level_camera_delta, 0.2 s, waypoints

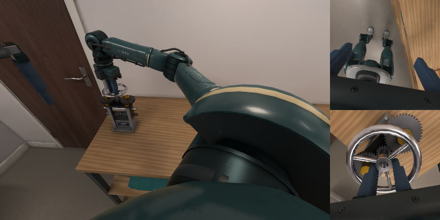R -240 321 500, 0 100 0, 82 0 -57, 26. L -242 127 130, 0 100 0, 58 0 81, 110. Base. Head -54 41. Camera 572, 0 66 75, 100 0 0

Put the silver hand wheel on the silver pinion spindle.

R500504500500500500484 L500500500 B500500500
